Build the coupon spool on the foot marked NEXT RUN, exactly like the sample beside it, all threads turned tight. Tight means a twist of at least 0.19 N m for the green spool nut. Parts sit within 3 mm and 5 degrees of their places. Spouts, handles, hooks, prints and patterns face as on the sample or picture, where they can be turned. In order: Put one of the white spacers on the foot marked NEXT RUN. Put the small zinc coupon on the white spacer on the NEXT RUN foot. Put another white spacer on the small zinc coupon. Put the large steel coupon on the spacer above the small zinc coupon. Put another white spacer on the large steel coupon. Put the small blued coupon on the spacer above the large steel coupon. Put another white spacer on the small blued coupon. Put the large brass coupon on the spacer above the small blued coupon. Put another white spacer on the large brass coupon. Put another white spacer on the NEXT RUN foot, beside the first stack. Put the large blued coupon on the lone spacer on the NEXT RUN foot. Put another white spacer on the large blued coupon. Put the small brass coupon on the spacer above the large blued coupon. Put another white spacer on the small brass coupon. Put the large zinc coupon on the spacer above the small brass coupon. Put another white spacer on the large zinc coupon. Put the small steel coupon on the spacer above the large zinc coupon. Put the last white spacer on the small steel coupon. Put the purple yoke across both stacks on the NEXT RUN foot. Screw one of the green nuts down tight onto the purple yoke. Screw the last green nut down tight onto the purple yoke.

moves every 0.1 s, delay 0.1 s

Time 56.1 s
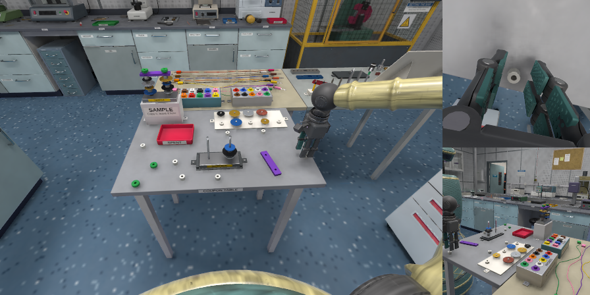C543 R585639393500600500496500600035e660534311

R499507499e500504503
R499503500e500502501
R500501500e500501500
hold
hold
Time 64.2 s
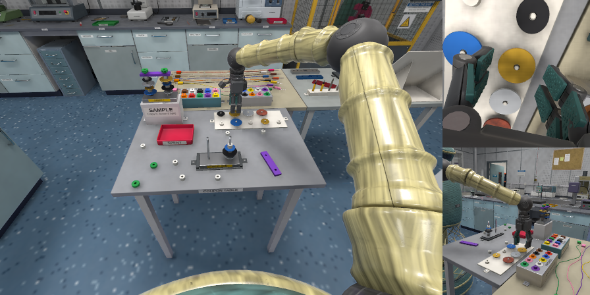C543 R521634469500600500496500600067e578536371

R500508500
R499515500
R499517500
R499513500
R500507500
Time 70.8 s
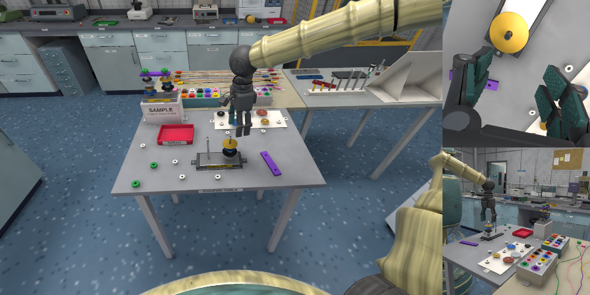C543 R521612399500600500469500595062e612504340

R528511529501482500500
R527512529501482500500
R527512529500482499500e513521505
R526513528500482499500e513522505
R526514527501482500500
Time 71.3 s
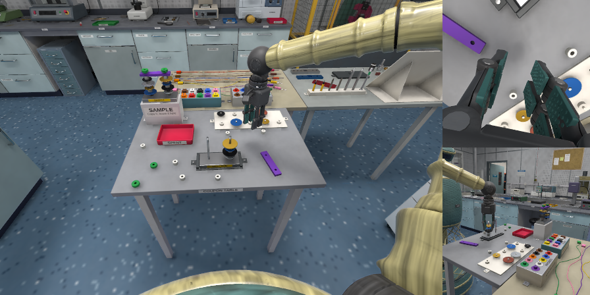C543 R536618415500600499439500579035e621515342

R525516526501482500500
R524519525501482499500
R521523523501482499500
R516525517501483500500
R510524511501482500500e503518507
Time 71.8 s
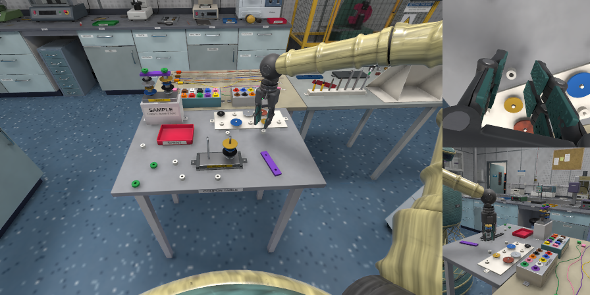C543 R549628428500600500416500554035e625526346

R505518505501482500500e503515505
R501511502500483499500e502510503
R500505500500490499500e501505502
Re501501500
hold
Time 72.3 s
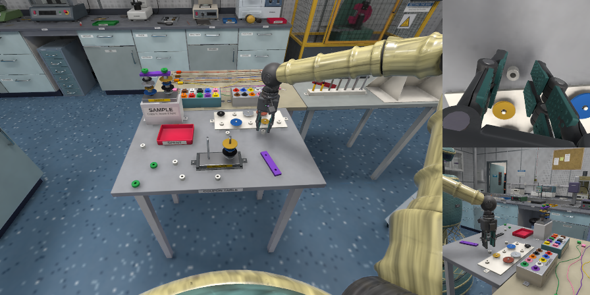C543 R551636430500600500405500530035e626533348

hold
hold
hold
R499499499
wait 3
R500507500
R500515499
R500517499
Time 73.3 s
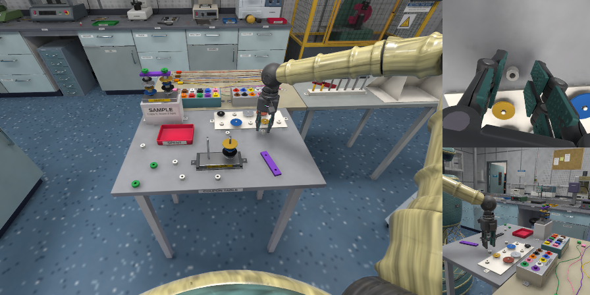C543 R551637430500600500405500531035e626533348

R500513500
R500508500
R500504499
hold
hold
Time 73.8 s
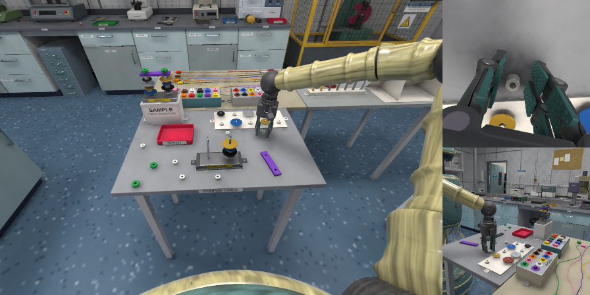C543 R551643430500600500405500531035e625534350

R499499500500499500476
hold
hold
hold
R499498500
